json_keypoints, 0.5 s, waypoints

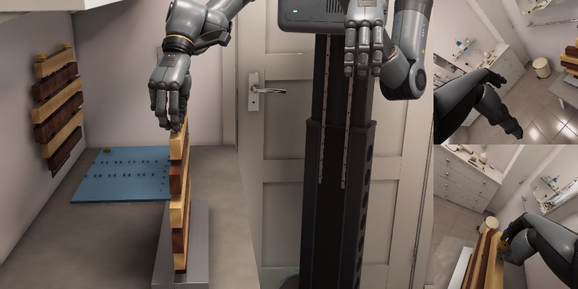R 700 -76 358, 0 0 -100, 97 24 0, 19, tips 17 27 124, 25 64 125, 6 63 125, -13 41 60. L 509 216 464, 0 0 -100, -94 -33 0, 96, tips 17 13 122, 29 -106 123, 6 -107 125, -18 -107 121. Camera 1424 490 627, -79 -51 -33, -54 84 -2
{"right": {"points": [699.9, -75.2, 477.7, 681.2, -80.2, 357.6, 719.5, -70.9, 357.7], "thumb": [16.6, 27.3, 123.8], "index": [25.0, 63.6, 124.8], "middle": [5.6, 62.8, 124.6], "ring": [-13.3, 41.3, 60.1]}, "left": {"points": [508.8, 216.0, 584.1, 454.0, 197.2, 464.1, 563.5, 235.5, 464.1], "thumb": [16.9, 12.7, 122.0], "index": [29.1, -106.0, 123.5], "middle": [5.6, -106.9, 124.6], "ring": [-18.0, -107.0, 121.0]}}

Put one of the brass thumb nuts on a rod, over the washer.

{"right": {"points": [700.9, -75.6, 476.2, 690.1, -69.1, 356.2, 710.0, -81.5, 356.1], "thumb": [18.5, 41.4, 120.7], "index": [24.0, 55.6, 122.8], "middle": [5.6, 57.8, 122.6], "ring": [-13.4, 43.2, 57.1]}, "left": {"points": [509.1, 216.0, 584.0, 454.2, 197.1, 464.0, 563.7, 235.5, 464.0]}}
